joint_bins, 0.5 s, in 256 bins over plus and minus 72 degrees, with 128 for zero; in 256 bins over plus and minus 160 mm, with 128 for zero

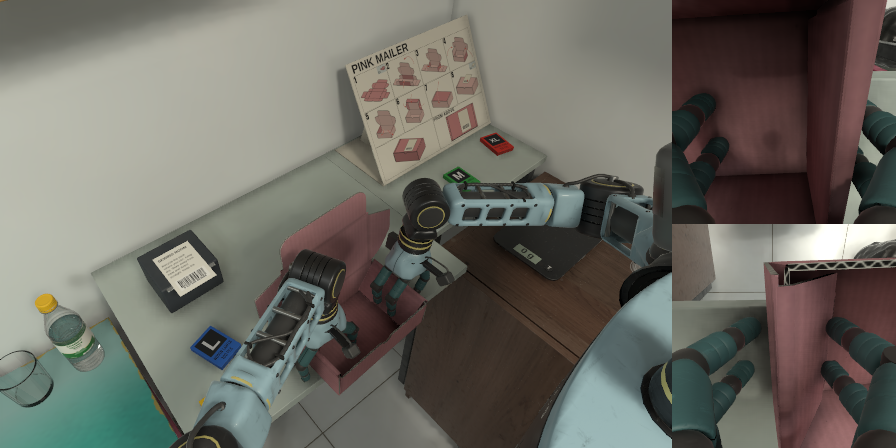R joints 41 50 -54 111 67 -87 -36, 426 -174 882, 1 18 -98, 7 98 18, 45, tips 19 -24 133, 19 37 132, -19 37 131, -19 -32 133. L joints 68 15 -86 84 68 -87 -28, 454 8 866, 0 1 -100, 12 99 1, 88, tips 19 49 131, 19 -56 131, -19 -52 131, -19 49 131. Torso joints 729. Base. Camera 135 288 1639, 49 -49 -72, -72 -70 -1

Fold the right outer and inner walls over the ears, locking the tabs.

128 128 128 128 128 128 128 34 128 144 124 128 126 129 128 128 128 128 139 127 128 128 128 128 128 128 128 210 128 128 128 128 135 130 128 130 128 128 128 128 128 128 128 128
